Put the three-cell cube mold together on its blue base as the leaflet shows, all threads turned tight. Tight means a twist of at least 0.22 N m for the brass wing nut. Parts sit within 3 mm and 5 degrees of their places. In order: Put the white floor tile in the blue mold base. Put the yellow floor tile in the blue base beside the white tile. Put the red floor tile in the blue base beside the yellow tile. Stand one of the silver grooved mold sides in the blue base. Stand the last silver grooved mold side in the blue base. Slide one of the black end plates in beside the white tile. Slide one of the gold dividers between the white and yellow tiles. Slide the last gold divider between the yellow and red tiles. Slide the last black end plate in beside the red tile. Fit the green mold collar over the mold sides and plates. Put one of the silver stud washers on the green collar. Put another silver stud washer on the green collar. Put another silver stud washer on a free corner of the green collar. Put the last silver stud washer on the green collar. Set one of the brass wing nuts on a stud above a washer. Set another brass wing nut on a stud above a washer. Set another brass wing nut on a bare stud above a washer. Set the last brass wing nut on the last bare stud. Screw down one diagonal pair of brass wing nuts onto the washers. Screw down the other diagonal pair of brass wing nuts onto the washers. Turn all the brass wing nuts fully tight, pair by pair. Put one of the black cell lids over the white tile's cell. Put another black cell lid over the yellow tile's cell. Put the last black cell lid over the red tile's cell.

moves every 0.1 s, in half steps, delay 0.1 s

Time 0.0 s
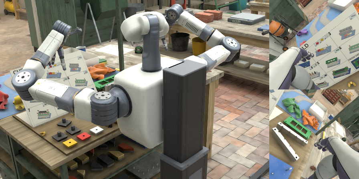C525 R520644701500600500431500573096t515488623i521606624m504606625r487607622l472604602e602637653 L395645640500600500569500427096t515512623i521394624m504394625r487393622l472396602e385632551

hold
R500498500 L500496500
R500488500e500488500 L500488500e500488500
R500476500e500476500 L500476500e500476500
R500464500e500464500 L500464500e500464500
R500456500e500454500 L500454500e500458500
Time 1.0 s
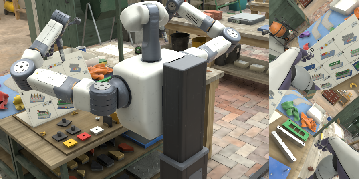C525 R520632701500600500431500573096t515488623i521606624m504606625r487607622l472604602e602624653 L394633640500600500569500427096t515512623i521394624m504394625r487393622l472396602e386621551

R500460500e500462500 L500462500e500458500
R500462500e500462500 L500462500e500462500
R500464500e500462500 L500462500e500462500
R500462500e500460500 L500460500e500460500
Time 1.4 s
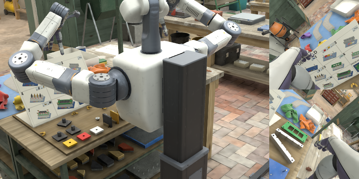C525 R520624701500600500431500573096t515488623i521606624m504606625r487607622l472604602e602616653 L394625640500600500569500427096t515512623i521394624m504394625r487393622l472396602e386613551

R500462500e500462500 L500462500e500462500
R500462500e500462500 L500462500e500462500
R500462500e500462500 L500462500e500462500
R500462500e500462500 L500462500e500462500
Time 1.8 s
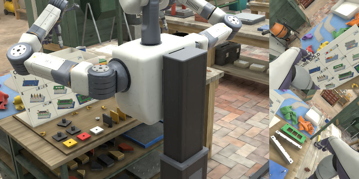C525 R520616701500600500431500573096t515488623i521606624m504606625r487607622l472604602e602608653 L394617640500600500569500427096t515512623i521394624m504394625r487393622l472396602e386605551

R500464500e500464500 L500464500e500464500
R500466500e500466500 L500466500e500464500
R500464500e500464500 L500464500e500464500
R500464500e500464500 L500464500e500464500
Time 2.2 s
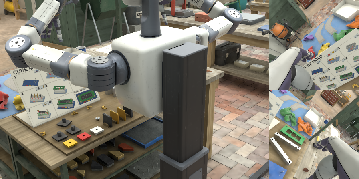C525 R520609701500600500431500573096t515488623i521606624m504606625r487607622l472604602e602601652 L394609640500600500569500427096t515512623i521394624m504394625r487393622l472396602e386597551

R500464500e500464500 L500464500e500464500
R500464500e500466500 L500466500e500464500
R500468500e500468500 L500468500e500466500
R500470500e500470500 L500470500e498470500
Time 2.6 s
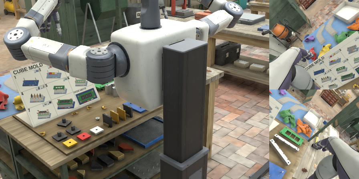C525 R520601701500600500431500573096t515488623i521606624m504606625r487607622l472604602e602594653 L394602640500600500569500427096t515512623i521394624m504394625r487393622l472396602e386590551

R500478500e500480502 L500478500e498472500
R500488500e500490502 L500488500
hold
hold
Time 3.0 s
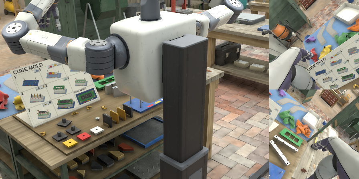C525 R520597701500600500431500573096t515488623i521606624m504606625r487607622l472604602e602589653 L394598640500600500569500427096t515512623i521394624m504394625r487393622l472396602e385585551

hold
hold
hold
B500498500
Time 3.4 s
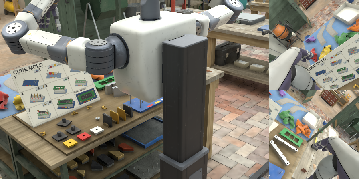C525 R520597701500600500431500573096t515488623i521606624m504606625r487607622l472604602e602589653 L394598640500600500569500427096t515512623i521394624m504394625r487393622l472396602e385585551

B500489499
B500476499
B501463498
B501452498
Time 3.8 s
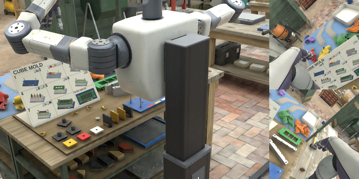C525 R524596704500600501431500573096t515488623i521606624m504606625r487607622l472604602e606589656 L398598643501600500569500427096t515512623i521394624m504394625r487393622l472396602e389585554

B501443497
B501437497
B501436497
B501437497
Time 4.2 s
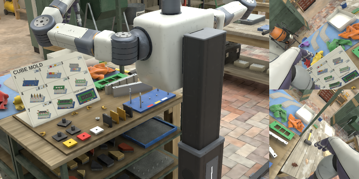C525 R544597722500600500432500573096t515488623i521606624m504606625r487607622l472604602e623589671 L418598663500600500568500427096t515512623i521394624m504394625r487393622l472396602e405585572

B502441497
B502447497
B501456497
B501468498
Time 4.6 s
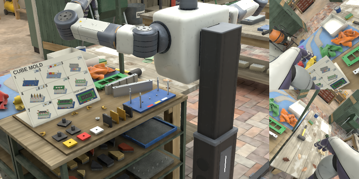C525 R564597740500600500433500574096t515488623i521606624m504606625r487607622l472604602e642589688 L436598682500600500567500426096t515512623i521394624m504394625r487393622l472396602e423585590

B501481499
hold
hold
hold
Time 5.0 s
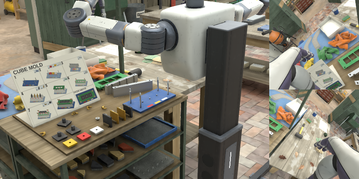C525 R569597744500600500433500574096t515488623i521606624m504606625r487607622l472604602e650589694 L442598687500600500567500426096t515512623i521394624m504394625r487393622l472396602e431585598

hold
hold
hold
hold
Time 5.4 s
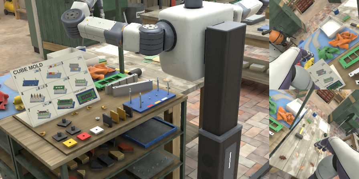C525 R568597744500600500433500574096t515488623i521606624m504606625r487607622l472604602e649589694 L441598686500600500567500426096t515512623i521394624m504394625r487393622l472396602e430585597

hold
hold
hold
hold
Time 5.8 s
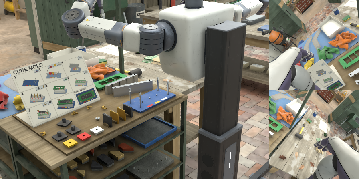C525 R568597744500600500433500574096t515488623i521606624m504606625r487607622l472604602e649589694 L441598686500600500567500426096t515512623i521394624m504394625r487393622l472396602e430585597

hold
Lr500504501
Li501500500m501500500r500524499l501512505
Li502500500m502500500r501558481l504543504
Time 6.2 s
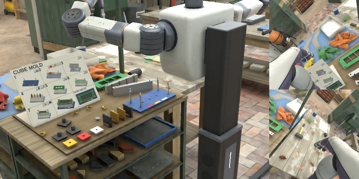C525 R569597744500600500433500574096t515488623i521606624m504606625r487607622l472604602e649589694 L441598686500600500567500426096t515512623i521394624m504394625r488396622l472396602e430585597

Li502500500r502559455l507562480
Lr503537450l505549456
Lr501510469l503521458
Lr501501490
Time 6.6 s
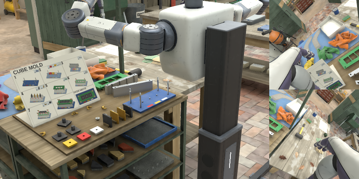C525 R568597744500600500433500574096t515488623i521606624m504606625r487607622l472604602e649589694 L441598686500600500567500426096t515512623i523394624m506394625r490460575l478462574e430585597

Lr500500498l500499492
Lr500500498l500499497
Rr500497501 Lr500499495l500499498
Ri501500500m501500500r500476499l501488505
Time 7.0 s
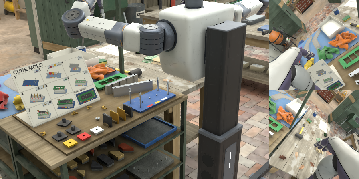C525 R568597744500600500433500574096t515488623i521606624m504606625r487607622l472604602e649589694 L441598686500600500567500426096t515512623i523394624m506394625r490460570l478461561e430585597

Ri502500500m502500500r501442481l504457504 Lr500500498
Ri502500500r502441455l507438480
Rr503463450l506451456
Rr501490468l503479457
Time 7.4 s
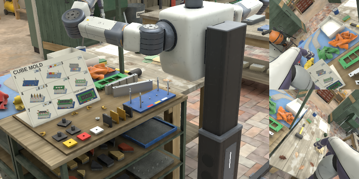C525 R568597744500600500433500574096t515488623i523605624m506606625r489543590l477547595e649589694 L441598686500600500567500426096t515512623i523394624m506394625r490460567l478461560e430585597

Rr501499489l500498479
Rl500500495
R500502498500498500500t500501500m500499500r500500498l501500498 L500502496t500492501i501511501m500508500
R497510490500490500500r500501496l500501496 L500506482t500488501i501515501m500512500
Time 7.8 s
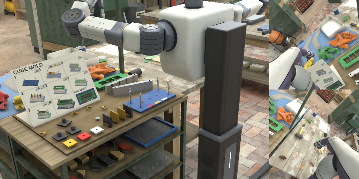C525 R568597744500600500433500574096t515488623i523606624m506606625r490540570l479538563e649589694 L441598686500600500567500426096t515512623i523395624m506394625r490460567l478461560e430585597

R494526477500480500500r500500498l501500498 L500520462t500487501i500513500m500512500
R488560458500466500500r500500498l500500499 L499548436t500488500i500511500m500512500
R486590446500454500500 L500574413t500494500i500505500m500511500
R483610440500446500500l500501499 L499588401500498500500t500495500i500504500m500505500
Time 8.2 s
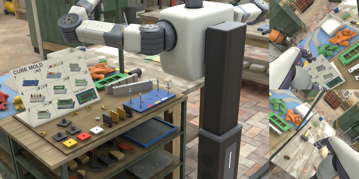C525 R567605738500600500421500562096t515489623i523606624m506606625r490540567l479538560e648599695 L441604677500600500567500426069t515496624i524413625m506410625r490460567l478461560e427588591

R485612440500444500500e479626474 L499590399i500501500m501500500
R486612440500448498500 L501592398t500488500i500506500m500503500r500499498l501500498
R488612446498454498500 L501592396t500498500i500501500m500501500r500500499l501500499e489542384
R491610457498462500500 L501592396m500502500e497534381
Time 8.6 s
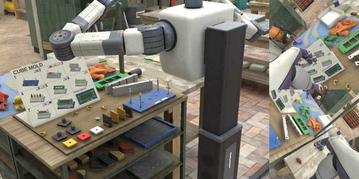C525 R564627726500600501404500529096t515489623i523606624m506606625r490540566l479539559e644626691 L441622657500600501568501426057t515488625i524418625m506415625r490460566l479461559e421600571

R491608469498472500500 L499592397498498498500t500503500r500500501
R494602479500482500500 L501592400
R497596490500490500500 L501590401
R501594494500494500500 L501592400
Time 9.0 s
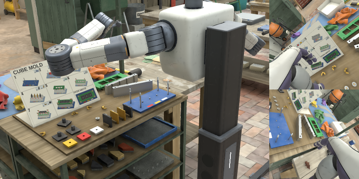C525 R562649721500600500401500512096t515489623i523606624m506606625r490540566l479539559e643641681 L441641636500600500568500427060t515491624i524416625m506415625r490460566l479461559e422606546

R500588498 L501590398
R500574500 L501592396500498500500
R500554500 L499590399
R500530500 L499594403
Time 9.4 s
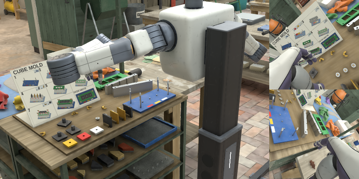C525 R562665720500600500400500510096t515489623i523606624m506606625r490540566l479539559e643648672 L442659616500600500569500428060t515491624i524416625m506415625r490460566l479461559e430606521

L500596413
L502598430
L500602448
L500602468
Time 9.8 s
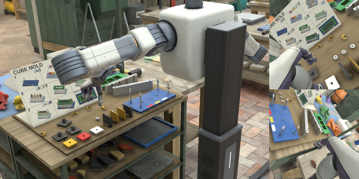C525 R563667720500600500400500510096t515489623i523606624m506606625r490540566l479539559e643649671 L442678599500600500569500428060t515491624i524416625m506415625r490460566l479461559e438599506

L500598480
L499580492
L500558498
L500532500
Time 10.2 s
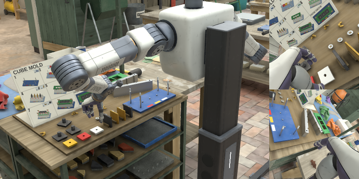C525 R562667720500600500400500510096t515489623i523606624m506606625r490540566l479539559e643649671 L442696596500600500569500428060t515491624i524416625m506415625r490460566l479461559e438605508

hold
hold
hold
hold
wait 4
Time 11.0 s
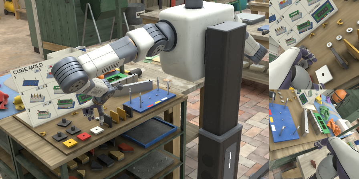C525 R562667720500600500400500510096t515489623i523606624m506606625r490540566l479539559e643649671 L442699596500600500569500428060t515491624i524416625m506415625r490460566l479461559e437607509

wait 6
L500514502
L498528502500498502500e492514515
L498540502
L496540502
L500540500
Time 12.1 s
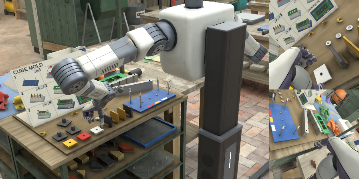C525 R562667720500600500400500510096t515489623i523606624m506606625r490540566l479539559e643649671 L441703596499600500570501428060t515491624i524416625m506415625r490460566l479461559e436610512

L500534500
L500520500
hold
hold
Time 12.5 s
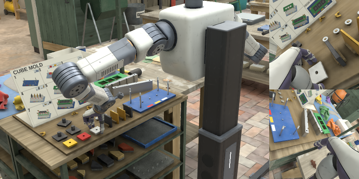C525 R562667720500600500400500510096t515489623i523606624m506606625r490540566l479539559e643649671 L441710596499600500570501428060t515491624i524416625m506415625r490460566l479461559e436614514

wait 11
Lt500495500i500505500m500505500
hold
Lt500495500i500505500m500505500
Lt500496500i500505500m500505500
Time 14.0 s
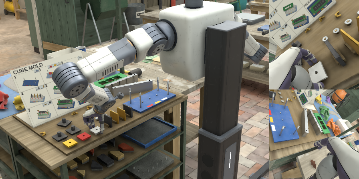C525 R562667720500600500400500510096t515489623i523606624m506606625r490540566l479539559e643649671 L441710596499600500570501428053t515487625i524420625m506419625r490460566l479461559e436614514

Lt500496500i500505500m500505500
Lt500496500i500505500m500505500
Lt500501500i500501500m500501500
Lt500495499i500501499m500502499r500500499
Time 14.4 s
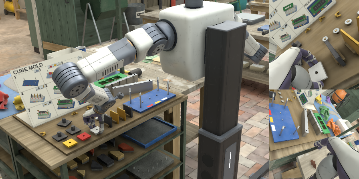C525 R562667720500600500400500510096t515489623i523606624m506606625r490540566l479539559e643649671 L441710596499600500570501428046t515485625i524424625m506424626r490460566l479461559e436614514

Lt501490499i499503500m500503499r500500497l500500497
Li499503500
L500488500i499505500m500505499r500500497
L500464500i500506499r500500497l501500498
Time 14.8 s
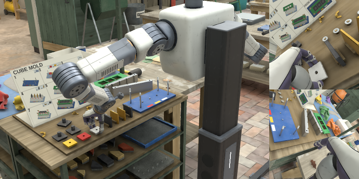C525 R562667720500600500400500510096t515489623i523606624m506606625r490540566l479539559e643649671 L441710596499600500570501428044t515483624i523424626m506424625r490460564l479460557e436614514

L503430506t500491499l501499498
L514398518i500505499r500500497l501499498
L534394540r500500497l500500498
L559416567
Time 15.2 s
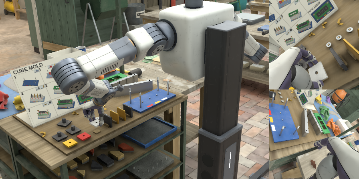C525 R562667720500600500400500510096t515489623i523606624m506606625r490540566l479539559e643649671 L442698597499600500570501428044t515484625i524425625m506425625r490460561l479460555e436608511

L578448591r500499497l500500498
L587476604e466602625
L590490611e473608650
L591496609r499499499l500499499e492604662
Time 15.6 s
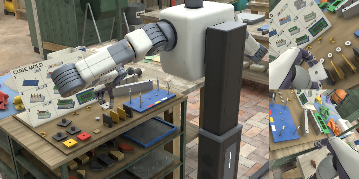C525 R562667720500600500400500510096t515489623i523606624m506606625r490540566l479539559e643649671 L456685613499600500570501428044t515484625i524425625m506425625r490459557l479460552e432619525

L593496607e512596666
L595496607e530584666
L595494609r500498499l500499499e544570664
L593494609e558554653
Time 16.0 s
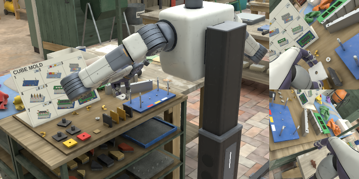C525 R562667720500600500400500510096t515489623i523606624m506606625r490540566l479539559e643649671 L474685635499600500570500428044t515484625i524425625m506425625r490459556l478459551e433639557

L593496609e566542646
L593494607e574528635
L593494607e581518626
L593494607e586510616
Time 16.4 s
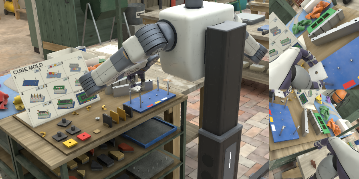C525 R562667720500600500400500510096t515489623i523606624m506606625r490540566l479539559e643649671 L493684656499600500570500428044t515484625i524425625m506425625r490457556l478458551e446648587

L588508600e586506600
L582528594e586506580
L564556574e573510550
L543580547e554518520
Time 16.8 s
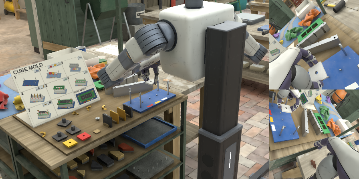C525 R562667720500600500400500510096t515489623i523606624m506606625r490540566l479539559e643649671 L510685677499600499570500428044t515484625i524425625m506425625r490457556l478458551e463649608

L521590525e534524500
L507578509
L500556500
L498526498
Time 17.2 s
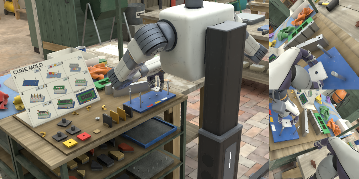C525 R562667720500600500400500510096t515489623i523606624m506606625r490540566l479539559e643649671 L516701684499600500570500428044t515484625i524425625m506425625r490457556l478458551e472653610

hold
hold
L500500500
hold
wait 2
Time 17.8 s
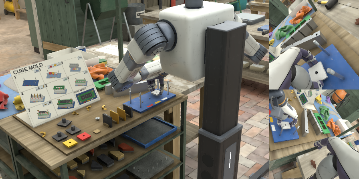C525 R562667720500600500400500510096t515489623i523606624m506606625r490540566l479539559e643649671 L516704684499600500570501428044t515484625i524425625m506425625r490457556l478458551e472654609

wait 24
L500500500498500500500
L502502502498500498500
L502504504
L500508502
L500510502
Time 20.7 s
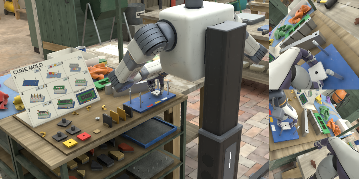C525 R562667720500600500400500510096t515489623i523606624m506606625r490540566l479539559e643649671 L516705684500600499570499428044t515484625i524425625m506425625r490457556l478458551e472654609

L500512500
L500510500
L500510500
L500508500
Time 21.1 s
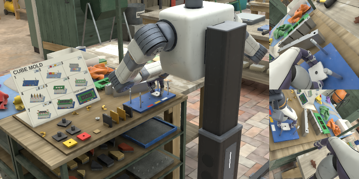C525 R562667720500600500400500510096t515489623i523606624m506606625r490540566l479539559e643649671 L516707684500600499570499428044t515484625i524425625m506425625r490457556l478458551e473655609

hold
hold
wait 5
Lt501492499i500503500m500503499
Lt500497500i500501500m500501500
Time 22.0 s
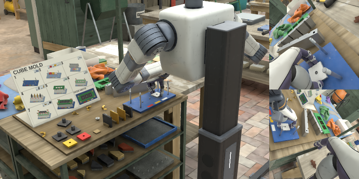C525 R562667720500600500400500510096t515489623i523606624m506606625r490540566l479539559e643649671 L516708684500600499570499428044t515484625i524425625m506425625r490457556l478458551e473655609

Lt500501500i500499500m500499500
Lt500503500i500497500m500497500
Lt500505500i500495500m500495500
Lt500507500i500492500m500492500r500501502l500501501
